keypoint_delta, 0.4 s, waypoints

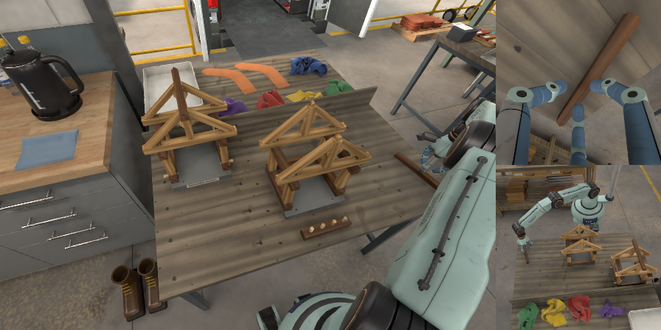R 671 678 507, 0 100 1, 87 0 49, 36, tips 0 -26 147, 23 13 147, -23 13 147. Base. Head -17 53. Camera 1526, 0 80 61, 100 0 0

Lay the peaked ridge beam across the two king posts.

R500500500t500500500i501500500m500500500 B510472500 E500500
